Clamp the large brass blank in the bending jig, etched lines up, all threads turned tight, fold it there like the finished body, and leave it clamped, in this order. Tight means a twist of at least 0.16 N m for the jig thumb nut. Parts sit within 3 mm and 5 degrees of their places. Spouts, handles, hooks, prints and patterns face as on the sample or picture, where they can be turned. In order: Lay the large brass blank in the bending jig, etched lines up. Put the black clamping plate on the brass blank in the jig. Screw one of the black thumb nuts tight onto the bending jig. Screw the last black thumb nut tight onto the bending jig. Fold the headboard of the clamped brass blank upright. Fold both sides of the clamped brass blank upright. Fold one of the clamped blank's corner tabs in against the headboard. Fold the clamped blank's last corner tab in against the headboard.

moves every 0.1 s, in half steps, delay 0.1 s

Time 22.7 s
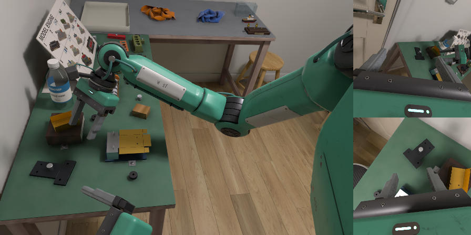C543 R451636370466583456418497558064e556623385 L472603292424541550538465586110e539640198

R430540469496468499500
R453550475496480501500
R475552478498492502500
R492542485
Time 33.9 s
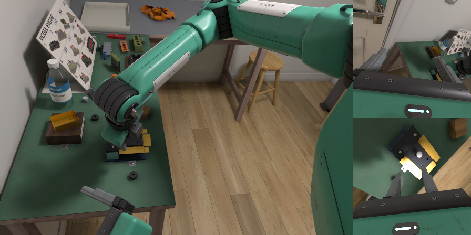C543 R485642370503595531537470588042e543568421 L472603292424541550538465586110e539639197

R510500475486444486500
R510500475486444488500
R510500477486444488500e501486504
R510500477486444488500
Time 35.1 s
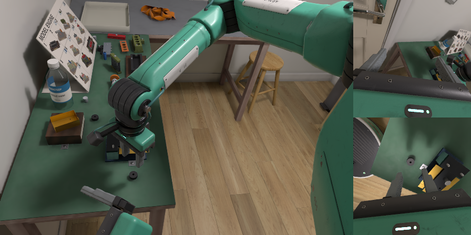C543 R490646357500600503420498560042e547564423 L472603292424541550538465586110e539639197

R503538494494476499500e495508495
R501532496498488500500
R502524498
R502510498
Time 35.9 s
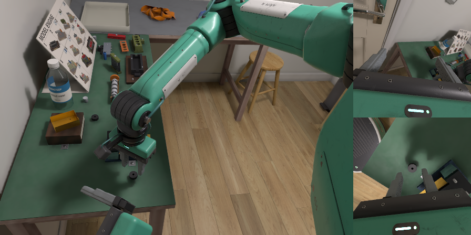C543 R490655357500600500412500547042e547567423 L472603292424541550538465586110e539639197

hold
R502504500
R500514500
R500524498
R500530498500500502500
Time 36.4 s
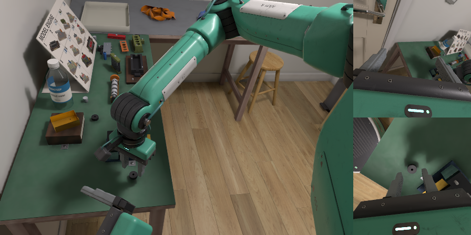C543 R490658357501600500412501547042e547568422 L472603292424541550538465586110e539639197

R500530500
R502528498
R502518498
R502508498
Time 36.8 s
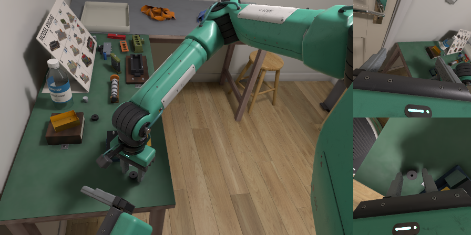C543 R490664357500600500412500547042e546571421 L472603292424541550538465586110e539639197

R500502498
hold
hold
R502498498
R502498498500500500460
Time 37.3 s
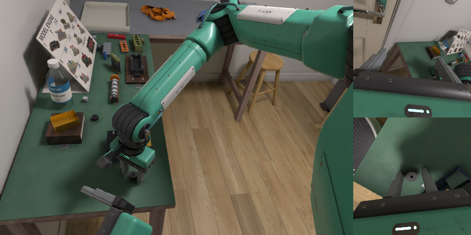C543 R490665357500600500412500547042e546572421 L472603292424541550538465586110e539639197

R502498498500500500460
R502498498500500500469
hold
hold
R500498498
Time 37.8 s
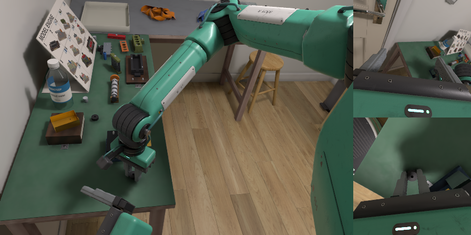C543 R490665357500600499412500547021e546572421 L472603292424541550538465586110e539639197

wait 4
R502488498
R502478498500498500500
R500464500500490500500
R498456500502482500500
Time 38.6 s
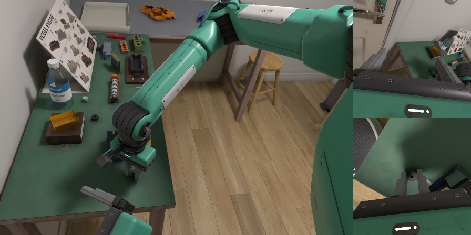C543 R490663357500600499412500547021e547571421 L472603292424541550538465586110e539639197

R498456500502468500500
R498462502500456500500
R495466503500448500500e493470505
R495468503500442498500
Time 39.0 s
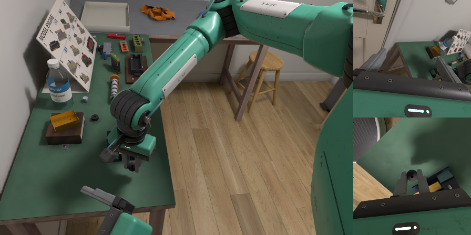C543 R489654357500600500403500525021e547566423 L472603292424541550538465586110e539639197

R493470505500440498500
R489472506500440500500
R484474510500440500500
R484478514500440500500
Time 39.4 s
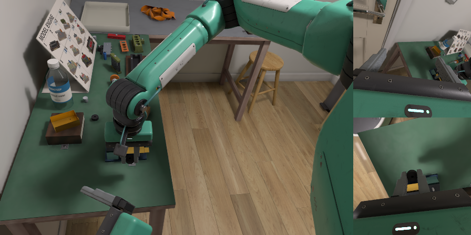C543 R487648359500600499402500481021e546561424 L472603292424541550538465586110e539639197

R481482515502442500500
R479482515502442500500
R477484515500440500500
R477486515500440500500e486480496
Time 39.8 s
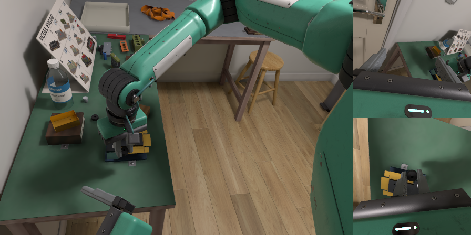C543 R483644362500600500420500440021e545557424 L472603292424541550538465586110e539639197

R477486515500440500500e486480496
R477486515500440500500
R477488517502440500500
R477486517502440500500
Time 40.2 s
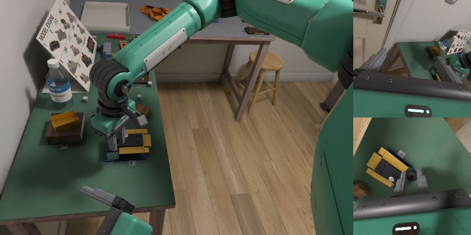C543 R478641366501600500455500411021e543554424 L472603292424541550538465586110e539639197

R477484515500444500500
R477488515500452500500
R484510514500464502500
R492530511500476502500
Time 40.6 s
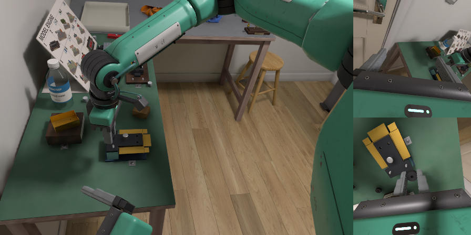C543 R472639370501600500495500400021e542552423 L472603292424541550538465586110e539639197

R499534506502488500500
R500522502
R502510498500500500500
hold
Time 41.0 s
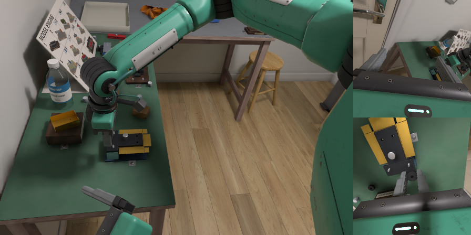C543 R471646372500600500506500400021e541555422 L472603292424541550538465586110e539639197

R502498498
hold
hold
R504500501
R506504501
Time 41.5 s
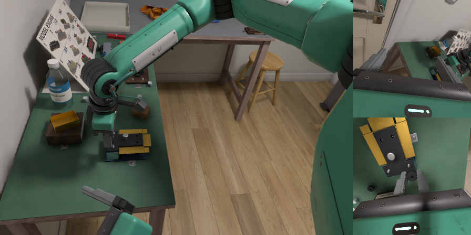C543 R471646372500600500506500400021e541555422 L472603292424541550538465586110e539639197

R510508504
R511512506
R511512506
R508512503
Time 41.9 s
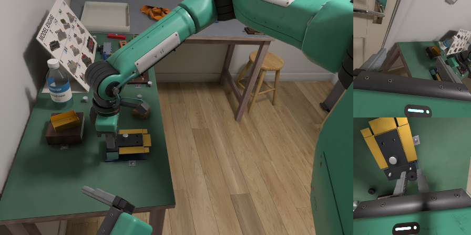C543 R473649373500600500506500400021e542556423 L472603292424541550538465586110e539639197

R504510501
R502508498
R500504498
R500502498
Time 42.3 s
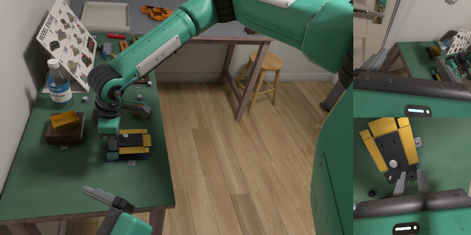C543 R474651374500600500506500400021e543557423 L472603292424541550538465586110e539639197

hold
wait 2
R502500498
R502502498
R502504500
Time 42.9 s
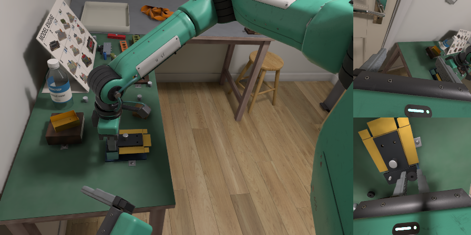C543 R474652374500600500506500400021e543557423 L472603292424541550538465586110e539639197

R502502498500504500500
R502500498500526500500
R500500498500550500500e496504497
R500500498500576500500
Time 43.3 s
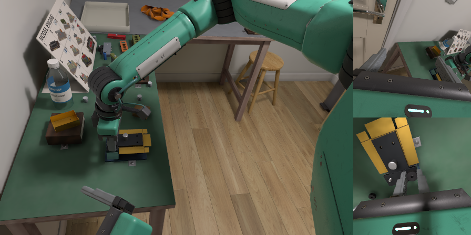C543 R474652374500600500498500400021e543558423 L472603292424541550538465586110e539639197

R502500498500594500500
R502500498500602500500e502506500
R502500498500602500500
R502500498500602500500
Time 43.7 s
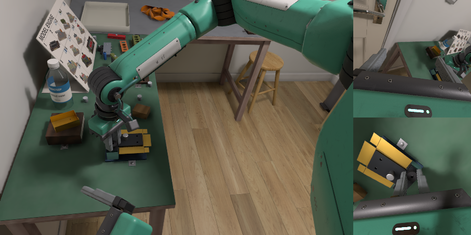C543 R474652374500600500437500422021e543559423 L472603292424541550538465586110e539640197

R502500498500602502500
R502500498500604502500
R502500498500604502500
R502500498500602502500e500508498
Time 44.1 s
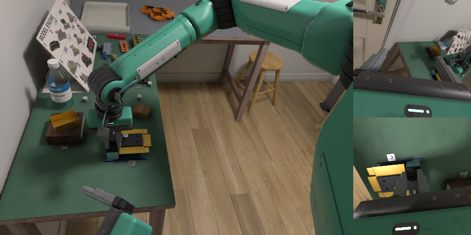C543 R474653374500600500401500488021e544562423 L472603292424541550538465586110e539640198

R502498498500602502500
R502498498500602502500
R502498498502602502500
R502498498502602500500
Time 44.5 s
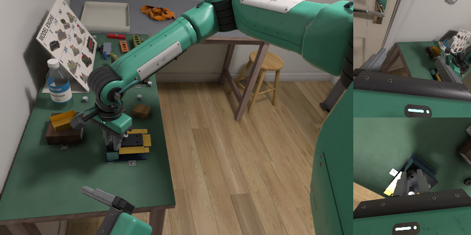C543 R473653374500600500421500561021e545563423 L472603292424541550538465586110e539639197

R502498498502602500500e500508498
R502498498502602500500
R502498498502602500500
R502498498502602500500
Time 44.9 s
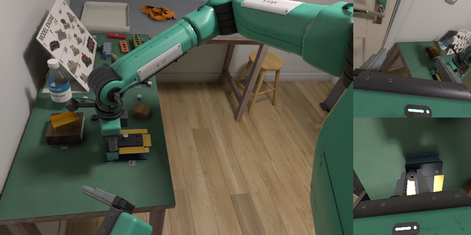C543 R473653374500600500486500599021e546566423 L472603292424541550538465586110e539639197

R502498498502602500500
R502498498502602500500e500508498
R502498498502602500500
R502498498502602500500
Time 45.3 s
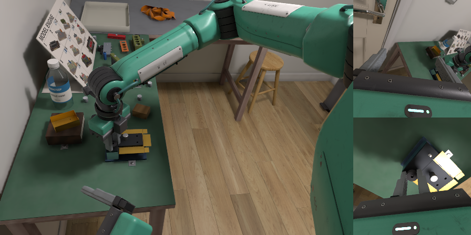C543 R473653374500600500560500580021e548568423 L472603292424541550538465586110e539639197

R502498498502602500500
R502498498500602500500e500508498
R502498498500602500500
R502498498500604500500
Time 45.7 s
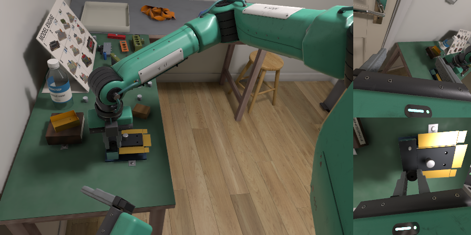C543 R474653374500600500599500516021e549571422 L472603292424541550538465586110e539640197

R502498498500600500500
R502498498500584500500
R502498498500566500500
R502498498500538500500
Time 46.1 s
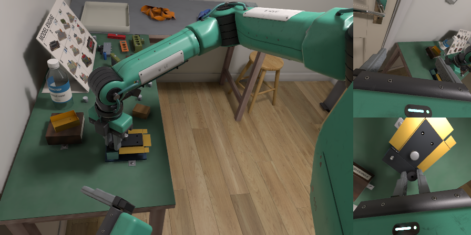C543 R474653374500600500585500447021e550574422 L472603292424541550538465586110e539640198

hold
hold
R502498498500494500513
R502498498500486500500
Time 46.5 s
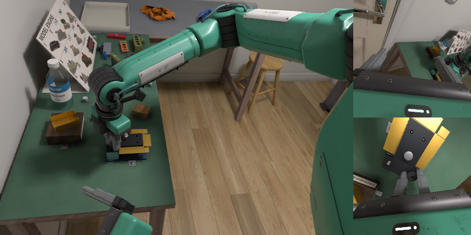C543 R474653374500600500574500433021e550575422 L472603292424541550538465586110e539640198

R500498498500466500500
R500496498500444500500e492488501
R501498496500418500500
R500498498500400500500
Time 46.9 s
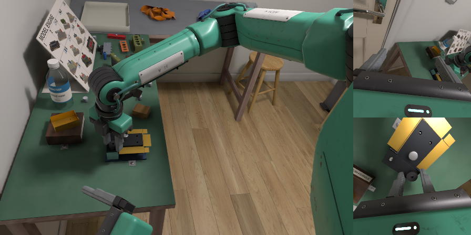C543 R474653374501600500589499454034e550573422 L473603292424541550538465586110e539640198

R500498498500392500500
R502496498502392500500e492484501
R502498498502392500500
R500496498500390500500
